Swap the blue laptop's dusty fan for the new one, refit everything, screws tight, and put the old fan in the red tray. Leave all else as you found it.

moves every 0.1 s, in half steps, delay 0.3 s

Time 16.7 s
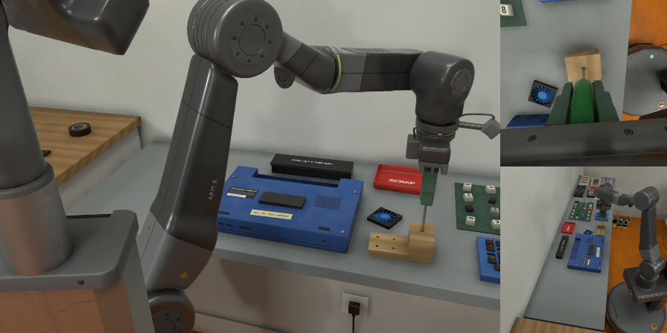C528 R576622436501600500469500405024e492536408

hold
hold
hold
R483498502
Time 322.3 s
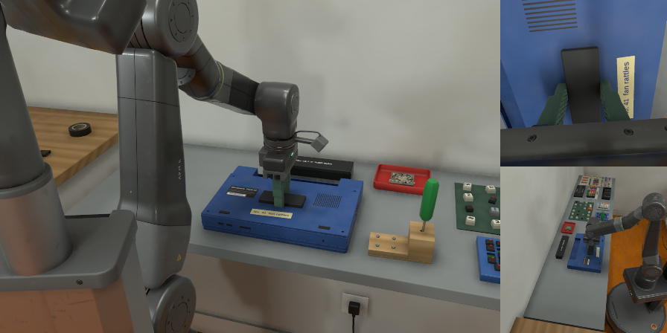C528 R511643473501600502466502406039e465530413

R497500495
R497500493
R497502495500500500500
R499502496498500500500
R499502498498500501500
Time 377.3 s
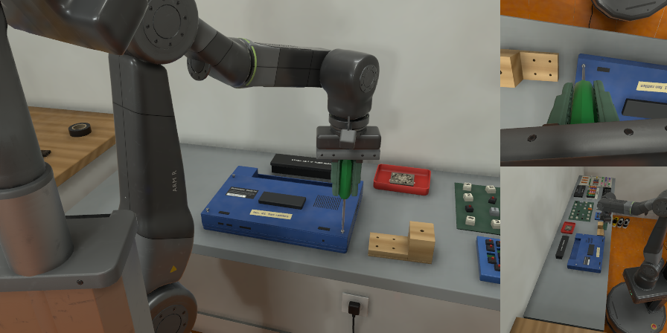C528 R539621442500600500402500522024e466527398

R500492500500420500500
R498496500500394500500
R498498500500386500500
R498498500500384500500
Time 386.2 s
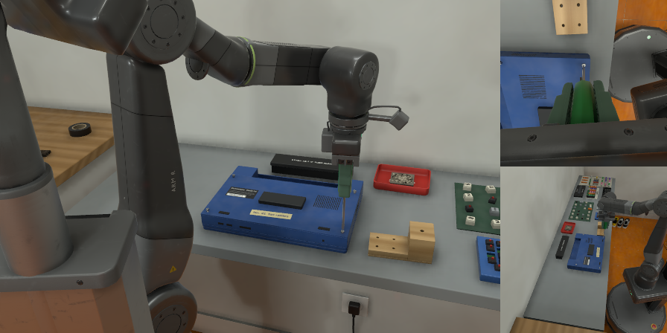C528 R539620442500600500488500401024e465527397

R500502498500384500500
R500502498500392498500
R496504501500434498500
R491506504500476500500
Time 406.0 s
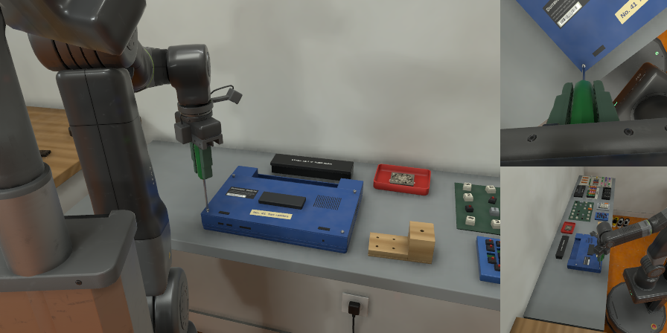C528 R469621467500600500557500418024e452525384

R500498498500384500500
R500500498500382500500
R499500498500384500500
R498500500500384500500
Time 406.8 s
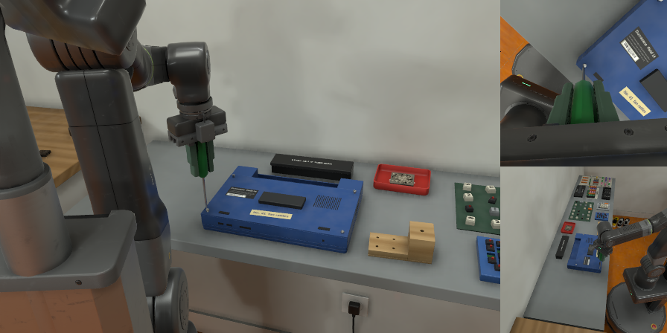C528 R469620467500600500578500563024e452525384

R500502502500384500500
R500502502500384500500
R500504500500392500500
R501504496500432500500
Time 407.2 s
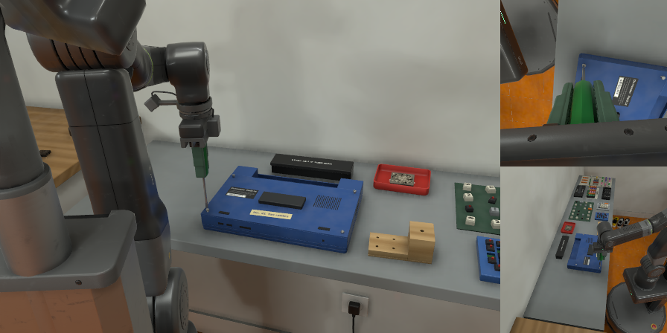C528 R469620467500600500499500600024e452525384

R503506495
R505504495
hold
hold
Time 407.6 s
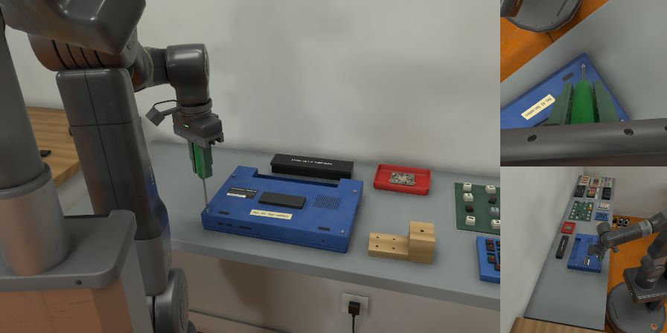C528 R469621467501600500432500574024e452525384

hold
R500500500498546500500
R498500501498594500500
R498500501499610498500
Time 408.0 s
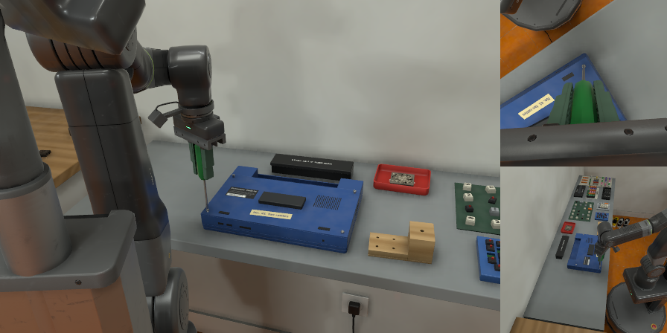C528 R469621467499600501431499573024e452525384

R498500500500608500500
R500500500500608500500
R500500500500610500500
R498500500500610500500
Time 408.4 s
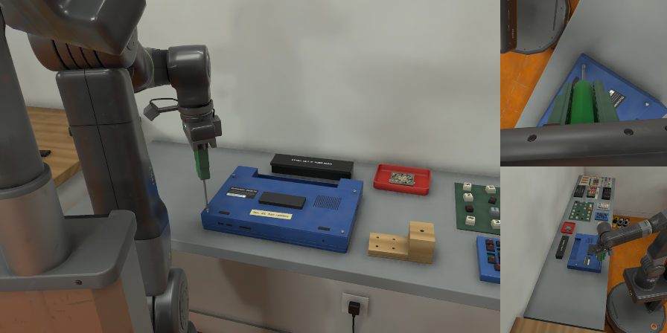C528 R469621467500600500481500598024e452525384

R498500500500610500500
R500500500500610502500
R500500500500610502500
R498500500500610502500
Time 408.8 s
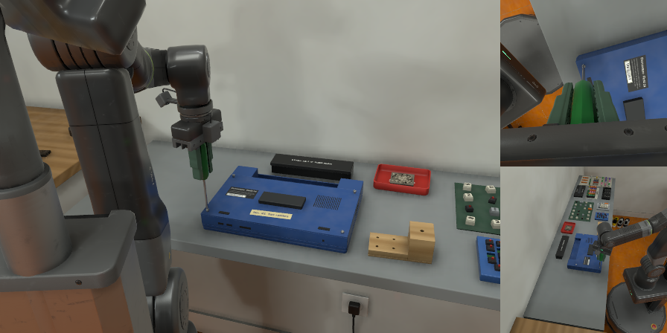C528 R469621467500600500560500580024e452525384

R498500500500610500500
R498498500500610500500
R500498500500610502500
R500498500501610502500
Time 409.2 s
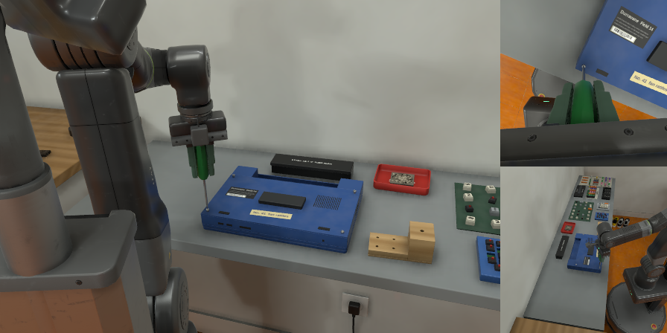C528 R469621467500600500600500508024e452525384

R500498500501598502500
R498494500500536500500
R498492501500468500500
R500494500502420500500
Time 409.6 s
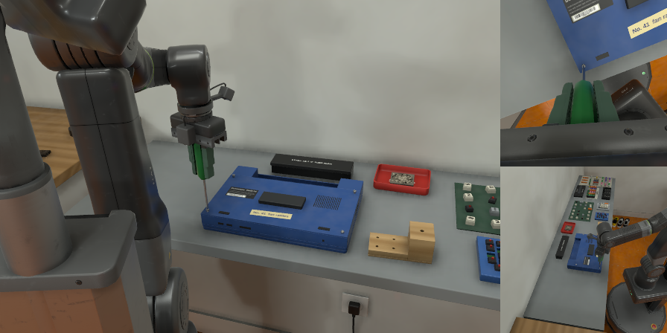C528 R469621467500600500579500439024e452525384

R500496500500394500500
R498498500500386500500
R498500500500384500500
R500500498500384500500
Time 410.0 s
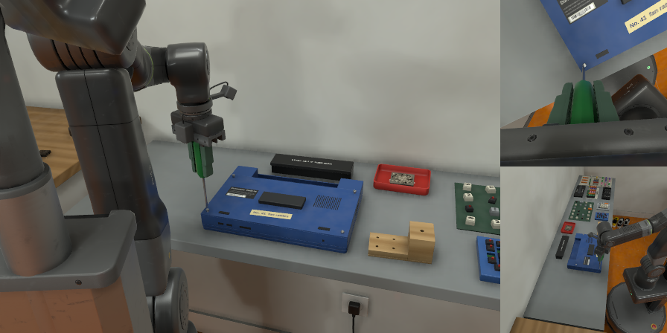C528 R469620467500600500579500439024e452525384

R500498498500382500500
R500498500500382500500
R500500500500384500500
R500500498500384498500
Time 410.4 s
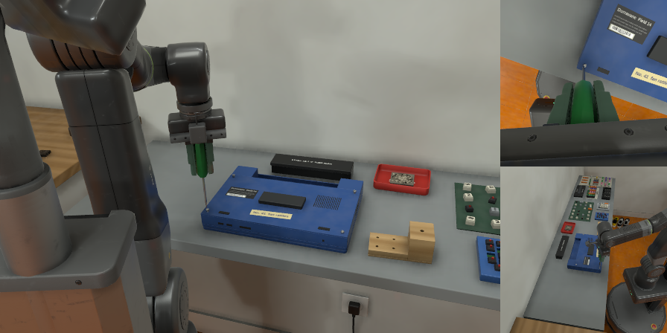C528 R469620467500600500597500523024e452525384

R500500498500384498500
R500500500500384500500
R500502502500384500500
R500502502500384500500
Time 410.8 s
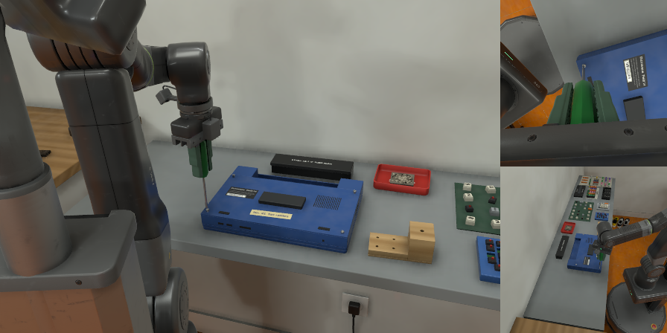C528 R469620467500600500543500590024e452525384

R498504501500390500500
R500504498500432500500
R506506493500478500500
hold
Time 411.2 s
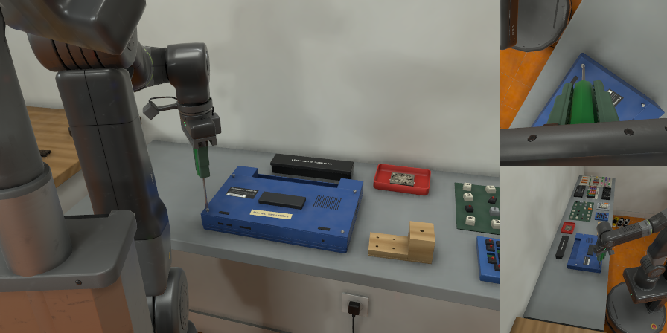C528 R469620467500600500456500590024e452525384

hold
hold
R498500500498546500500
R498500501498594500500
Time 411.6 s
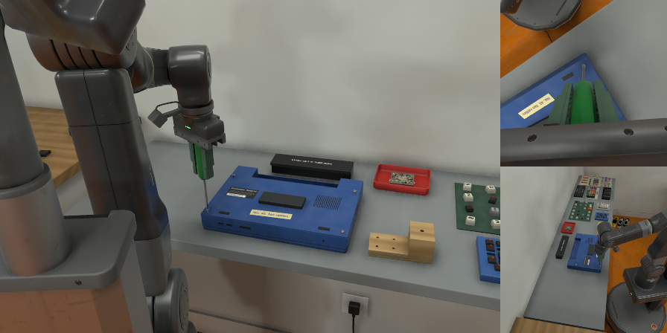C528 R469621467499600501431499573024e452525384

R498500501498608500500
R498500500500608500500
R498500500500610500500
R500500500500610500500
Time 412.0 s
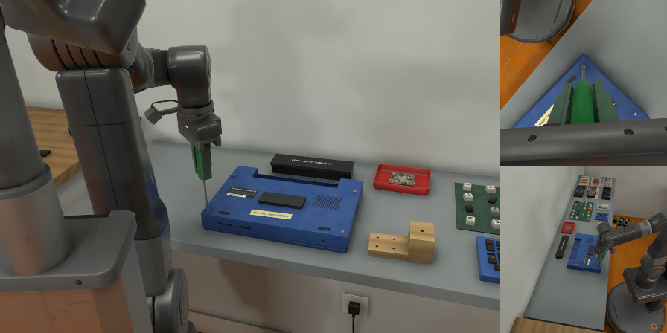C528 R469621467500600500461500592024e452525384

R500500500500610500500
R500500500500610500500
R500500500500610500500
R500500500500610502500
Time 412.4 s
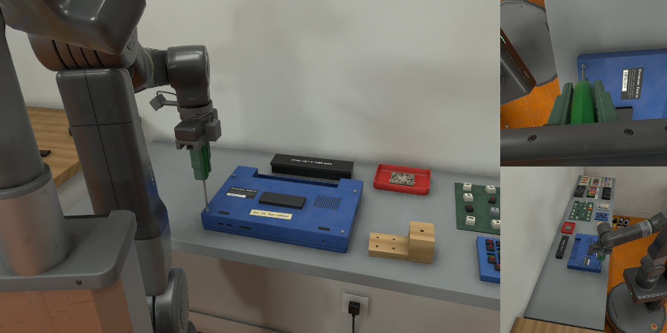C528 R469621467500600500542500591024e452525384

R498500500500610502500
R498500500500610500500
R498498500500610500500
R500498500501610502500
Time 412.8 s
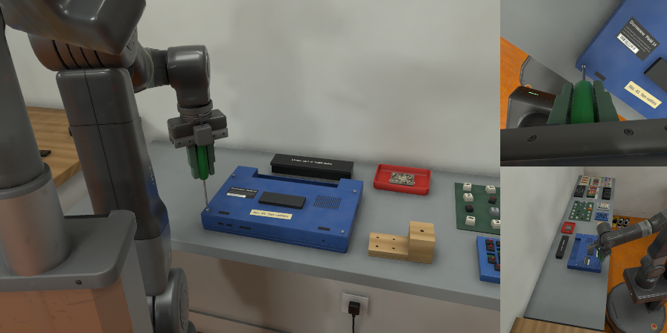C528 R469621467500600500592500539024e452525384

R500498500501610502500
R498498500500598502500
R498494500500536500500
R498492500502468500500
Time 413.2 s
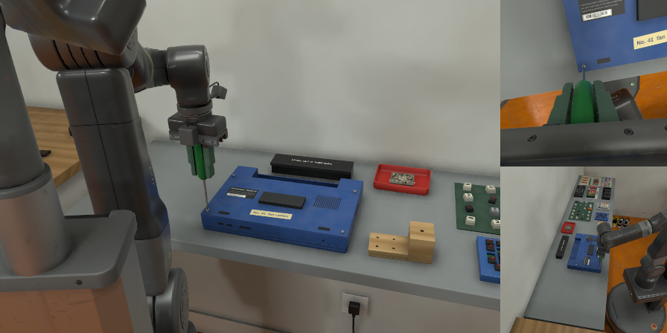C528 R469621467501600500585500447024e452525384

R500494500501420502500
R500496500500394500500
R500498500500384500500
R498498500500384500500
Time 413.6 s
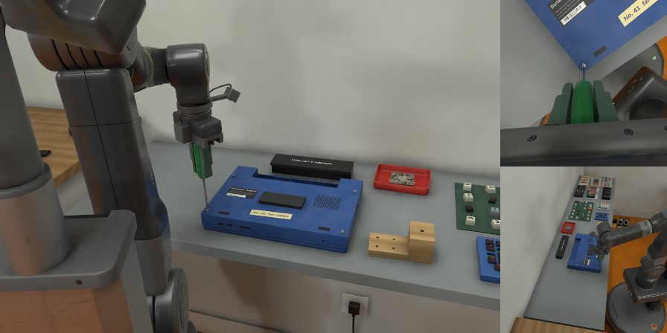C528 R469621467500600500562500422024e452525384

R500500500500384500500
R500500500500384498500
R500500498500384498500
R500498498500382500500
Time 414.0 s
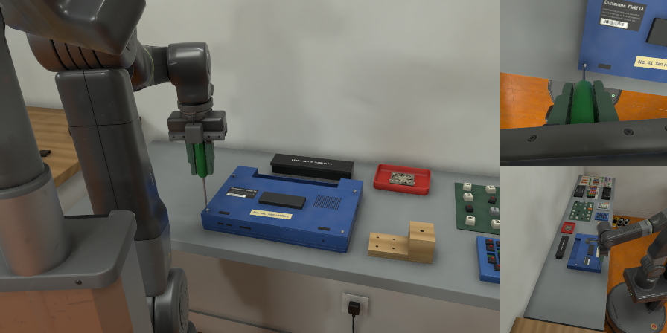C528 R469620467499600500600501490024e452525384

R500498500500382500500
R500500500500384500500
R500502500500384500500
R500502500500384500500
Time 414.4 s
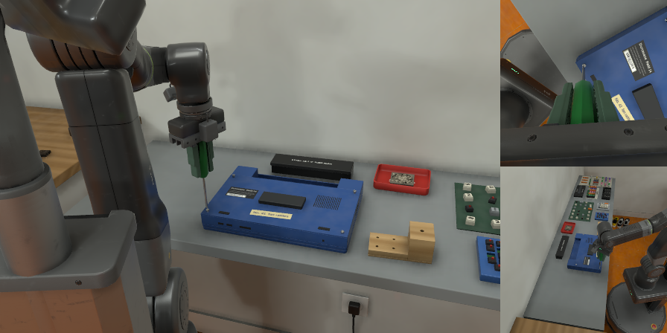C528 R469620467500600500561500579024e452525384

R498502501500384500500
R498504501500392500500
R500504498500432500500
R506506493
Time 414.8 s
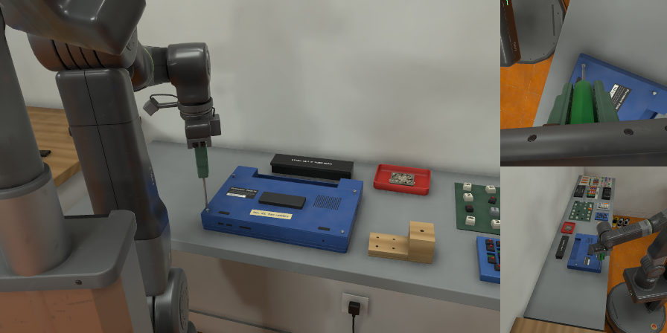C528 R469620467500600500477500597024e452525384

hold
hold
R500500498499500498500
hold
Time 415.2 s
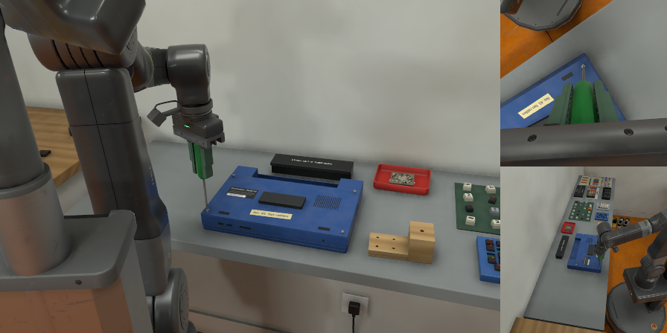C528 R469621467500600500431500573024e452525384

R500500498498508500500
R500500500498546500500
R498500501498588500500
R498500501500606500500
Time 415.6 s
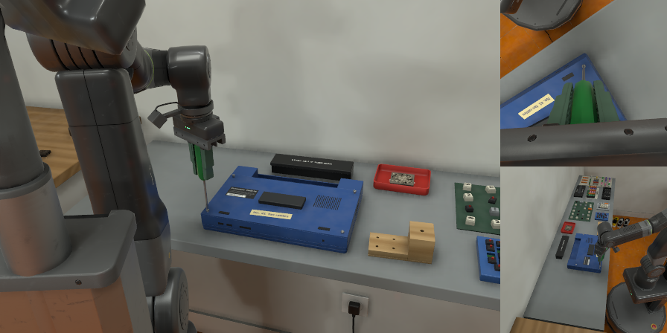C528 R469621467500600501431500573024e452525384

R498500500500610500500
R500500500500610500500
R500500500500610500500
R500500500500610500500
